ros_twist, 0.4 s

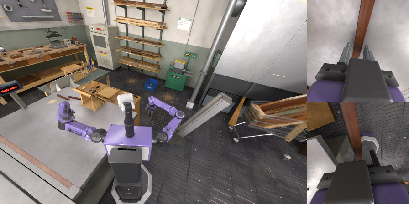R 501 -160 172, 0 0 -100, -43 -90 0, 24. L 408 726 83, 0 1 -100, -92 38 0, 37. Base. Camera -423 -107 1115, 77 -6 -64, 0 -100 10

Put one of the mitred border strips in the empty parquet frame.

right_twist: {linear: {x: 0.000, y: 0.000, z: 0.000}, angular: {x: 0.00, y: 0.00, z: 0.00}}
right_gripper: {position: 0.015}
left_twist: {linear: {x: 0.000, y: 0.001, z: -0.008}, angular: {x: 0.00, y: 0.00, z: 0.00}}
left_gripper: {position: 0.037}
cmd_vel: {linear: {x: 0.000, y: 0.000}, angular: {z: 0.000}}
